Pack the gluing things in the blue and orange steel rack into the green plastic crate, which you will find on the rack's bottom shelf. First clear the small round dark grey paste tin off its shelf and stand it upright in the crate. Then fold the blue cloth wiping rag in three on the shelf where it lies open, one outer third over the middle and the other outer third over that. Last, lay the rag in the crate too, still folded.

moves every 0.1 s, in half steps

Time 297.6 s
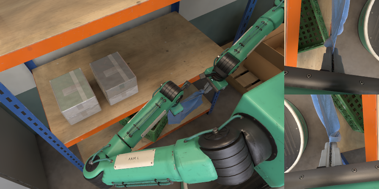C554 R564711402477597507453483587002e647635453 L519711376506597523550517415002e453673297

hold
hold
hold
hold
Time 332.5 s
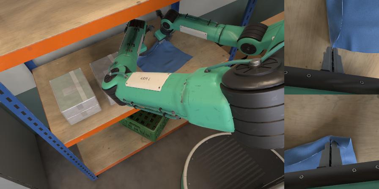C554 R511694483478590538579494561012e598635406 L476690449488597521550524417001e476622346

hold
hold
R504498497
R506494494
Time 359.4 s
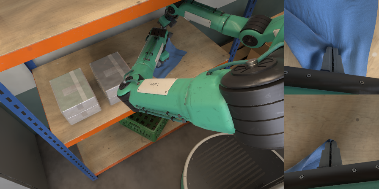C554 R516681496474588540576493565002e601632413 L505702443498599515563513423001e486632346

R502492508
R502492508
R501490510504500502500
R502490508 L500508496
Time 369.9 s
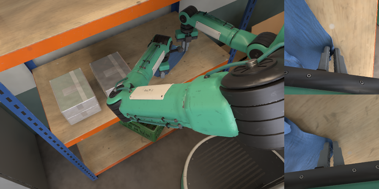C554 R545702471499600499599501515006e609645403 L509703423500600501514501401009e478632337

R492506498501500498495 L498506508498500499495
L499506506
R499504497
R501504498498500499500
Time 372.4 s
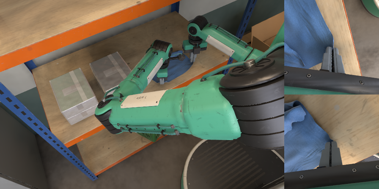C554 R552699447500600500599500513002e622659386 L508700410500600500499500400002e471630327

R500494500501500503500e547486564
R506500497499500502500e545486556
R507502495e529488539
R505500496498500499500e510494519
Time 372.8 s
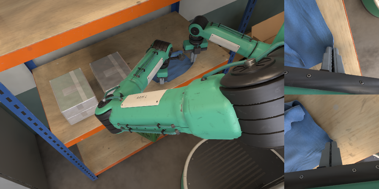C554 R553699446500600500599500513002e631657397 L508700410500600500499500400002e471630327

hold
R502498501 L501498498
hold
hold
hold
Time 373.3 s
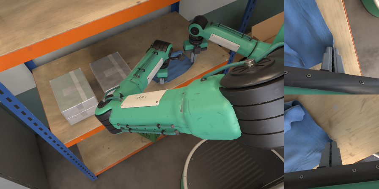C554 R553699446500600500599500513002e631656398 L508700410500600500499500400002e471630327

R493486508500512500500 L493486508500488500500
R486474517499524502500 L485474519498476499500
R480468523499530502500 L481466526498468499500
R480470523499532502500 L478466527497466501500
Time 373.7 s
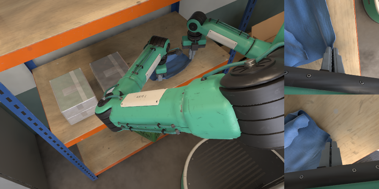C554 R550695449499600499600501499002e627655398 L505696413501600499514499401002e471629328

R480470523497534501500 L479468525497464501500
R483472523497534501500 L481472522496464498500
R485474519498534499500 L484476521495464497500
R486474517498534499500 L484476521494464499500
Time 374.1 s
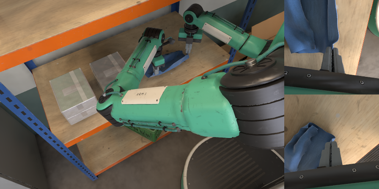C554 R546690454498600497597501477002e620652400 L502691418502600498536497407002e472628332

R486478517497532501500 L487478520494466499500
R486482517497532501500 L485482519495464497500
R486490517496534498500 L485490519494464499500
R486494517496534498500 L485496519492466498500
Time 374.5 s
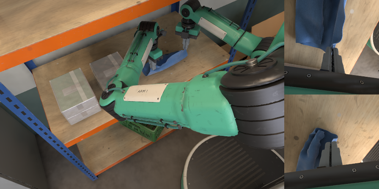C554 R543686458498600495587499451002e613649401 L498687423505600493562492422002e474628336

R484498516496532498500 L484502521490466497500
R485502519496532498500 L482504520489466499500
R485504519496532498500 L484504521489466499500
R486504517496532498500 L484504521489466499500
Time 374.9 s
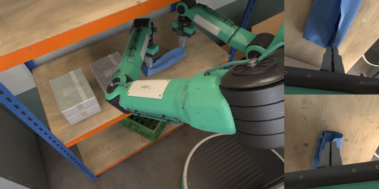C554 R539687463498600492573496432002e607644402 L494688428509599487579485441002e478627342

R486504517496530498500 L484508521488466498500
R483508518496530498500 L484512521488468498500
R484516521497532496500 L481518522488468498500
R485524519497530496500 L481524522487468500500
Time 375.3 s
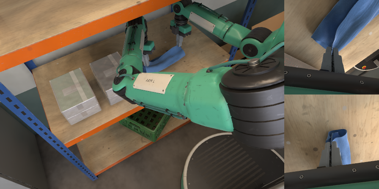C554 R535689467498599489555492417002e601639405 L490691432515597481591479464002e483625350

R487524516496526498500 L486528517487472500500
R492520511496520498500 L490522515489478499500
R497510505498512499500 L496512507
L500502500499496502500
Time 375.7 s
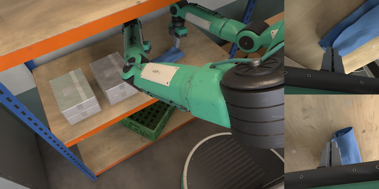C554 R533694470497599487542489410002e598634408 L487696436520595476595475481002e490623359

hold
L501496498
R501498498
hold
R507500495 L501502498
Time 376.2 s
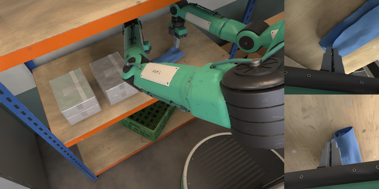C554 R533694470497599487541489410002e598634408 L487696436519595476595476481002e490623359

R516504488 L500510500
R518506487500500500526 L500512500500500500525
hold
R504500497
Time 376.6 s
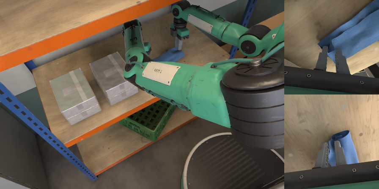C554 R535695468497599487541489410025e600637406 L487698436519595476595476481027e491623360

hold
hold
hold
R497480505504496502500 L493478508507504504504
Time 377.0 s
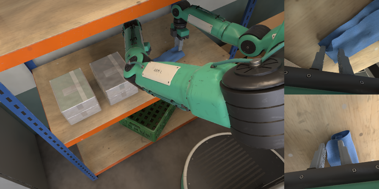C554 R535695468497599487542489410028e600637406 L487698436519595477595476481027e491623360

R494462511510490503500 L487460516514508508508
R495452509515484506500 L487452516517506511500
R498454504515480506500e515510501 L493456510517502511504e469494478
R501460498512474502500 L500464504512492511500
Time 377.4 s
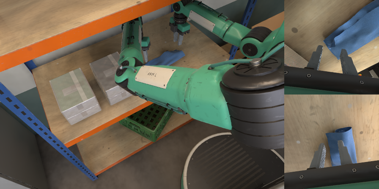C554 R534686470495600495551499414028e602639405 L484690439512598486596485475039e485622355

R506468494509470500500 L504472500507484508504
R507474488509468500500 L512480495506480506500
R510474485509466500500 L513480493506478506504
R513476480509466500500 L515482490503478506500
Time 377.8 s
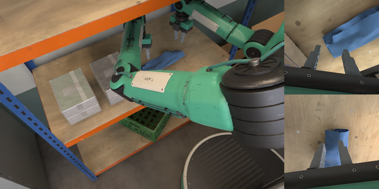C554 R536680467495600503572505431028e606642404 L486685438507600493599492490047e481624350

R515478476509468500500 L518482492503478506504
R519478474510468499500 L522484489506478506500
R522478471510468499500 L524486486506478506504
R520480468507470499500 L527488483504480505500
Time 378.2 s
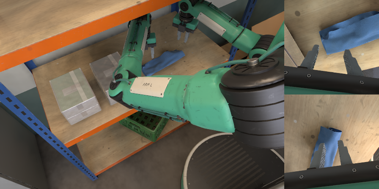C554 R539676462495600509585509448028e612647402 L490682437504600497600497504055e480626345

R522484469507472499503 L529490484503482506504
R520488472504476500500 L524494486502486505500
R514490478504484500500 L518496487503490504500
R509494487503492499500 L509496491502494501500
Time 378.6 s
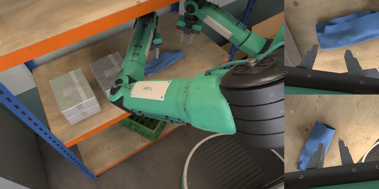C554 R542674456493599512593511465031e618651400 L495681433500600500599500516059e480629342

L505498496
hold
R500498500
hold
hold
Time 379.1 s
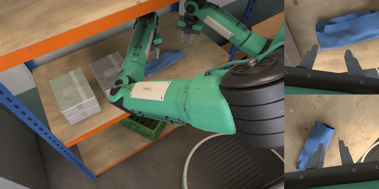C554 R543673456494599512593510465031e619651400 L495681433500600500599500516059e480629342

hold
R523500483503492506500 L501506503500490500503
R546502466506486510500 L502514505500478500506
R566504449509480512500e592544466 L505518507500470500500
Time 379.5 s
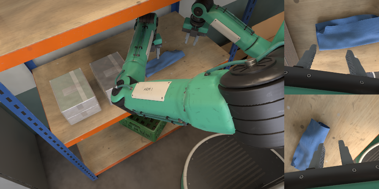C554 R549674451488598515595516472031e625655397 L495683434500600500597500526065e481630342

R574504440513476514500e609542459 L506520510502466501503
R580506437514474517500 L503524511500464500500
R581504439514474517500 L502524508500466500500
R583504440512474516500 L502526505500472500500
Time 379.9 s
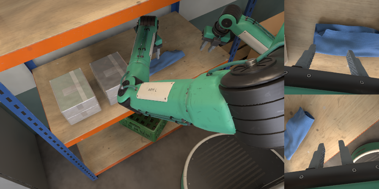C554 R563675439475595521596527491031e650663386 L496688436500600500588500547068e485633344

R583504443511478513500 L503526504500482500500
R585504448509480512500 L501532503502490501500
R583504452510482510500 L501540503
R568502462509484509500 L502542501e510504507
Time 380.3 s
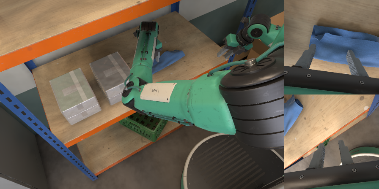C554 R583676427462589524592537510031e677663374 L496697437500600500583500555068e488635345

R548500471506488506500 L500538500
R524500486 L498522499
hold
R501500498500500500500
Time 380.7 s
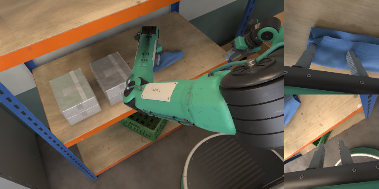C554 R587676424459588524591538514031e686661370 L496701437500600500583500555068e489635345

hold
hold
R500498500
hold
hold
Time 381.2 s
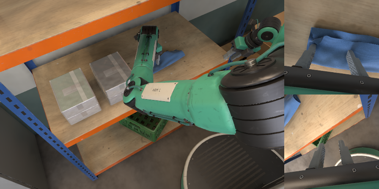C554 R587676424459588524591539514031e687661370 L496701437500600500583500555068e489636345

R498500499 L499498497
hold
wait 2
L500500500
L500504500
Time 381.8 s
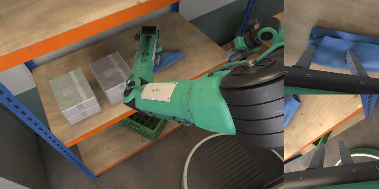C554 R587676424459588524591539514031e686661370 L496701437500600500583500555068e489636345

L501506498
L501506498
L501506498
L501508498
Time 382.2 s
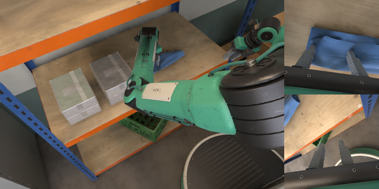C554 R587676424459588524591539514031e686661370 L496702437500600500583500555068e490636345

L501508498500500500490
L504508500
L508506502501500498490
L508506502
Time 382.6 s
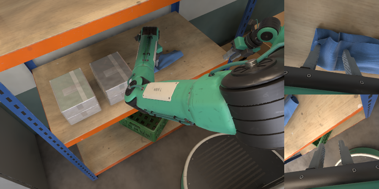C554 R587676424459588524591539514031e686661370 L496702438499600500583501555049e490636346

L508506502501500498490
L510506503501500498490
L510506503501500498490
L508506502501500498490
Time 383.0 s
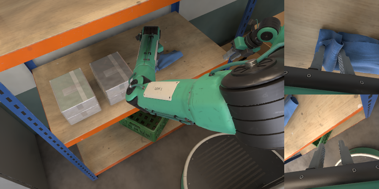C554 R587676424459588524591539514031e686661370 L498702439499600500583500555030e491636347

L508506502499500497490
L508506502499500497490
L510506503501500498490
L512506502500500500490
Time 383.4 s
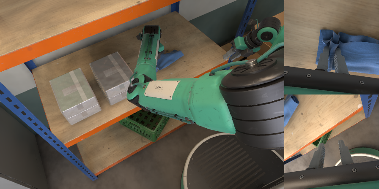C554 R587676424459588524591539514031e686661370 L499702440500600500583500555013e492635348

L511506501500500500493
L506506501501500498493
L503504499501500498495
L504506497501500498495
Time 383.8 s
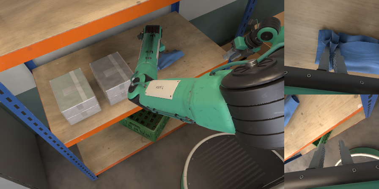C554 R587676424459588524591539514031e686661370 L500702440500600500583500555010e493635348

L504506497500500500495
hold
hold
L503506499501500498500
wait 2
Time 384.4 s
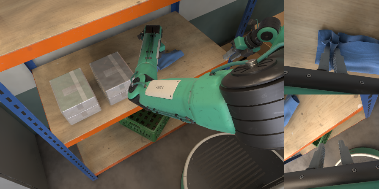C554 R587676424459588524591539514031e686661370 L500702440499600500584500555009e493635348

hold
L504502497
L507486499
L510466503
L511450506
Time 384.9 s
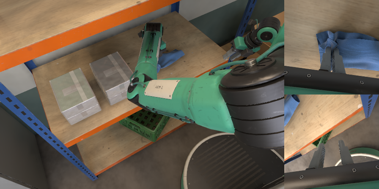C554 R587676424459588524591539514031e686661370 L501698441500600500584500555004e492635348

R501498498 L512444507
L516446509
L519446511
L523442512500500500490
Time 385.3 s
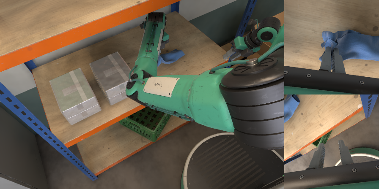C554 R587676424459588524591539514031e686661370 L505687443500600500584500555004e492633351

L526438514
L527438517
L527440517
L524444515
